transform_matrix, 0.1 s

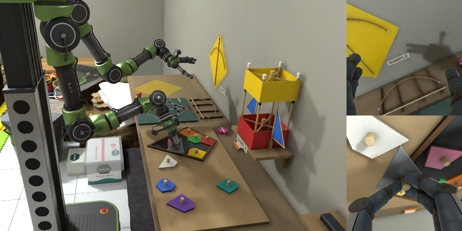R 527 -136 97, 37 21 -91, -17 97 15, 3, tips 0 -11 145, 12 9 146, -12 8 146. L 708 376 283, 92 -17 -35, -30 -88 -36, 126, tips 0 75 145, 12 -74 147, -12 -74 147. Base. Camera 264 -1363 866, 17 88 -45, 98 -18 3
right matrix: -0.916 -0.168 0.365 0.527 -0.096 0.974 0.205 -0.136 -0.390 0.153 -0.908 0.097; gripper: 0.003; thumb: 0.000 -0.011 0.145; index: 0.012 0.009 0.146; middle: -0.012 0.008 0.146
left matrix: 0.245 -0.296 0.923 0.708 -0.435 -0.885 -0.169 0.376 0.867 -0.360 -0.345 0.283; gripper: 0.126; thumb: 0.000 0.075 0.145; index: 0.012 -0.074 0.147; middle: -0.012 -0.074 0.147
base: 0.000 0.000 0.000

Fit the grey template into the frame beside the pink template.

right matrix: -0.926 -0.113 0.360 0.497 -0.038 0.977 0.209 -0.072 -0.375 0.180 -0.909 0.096; gripper: 0.000; thumb: 0.000 -0.005 0.142; index: 0.012 0.003 0.143; middle: -0.012 0.003 0.144
left matrix: 0.245 -0.296 0.923 0.708 -0.435 -0.884 -0.169 0.376 0.866 -0.360 -0.345 0.283
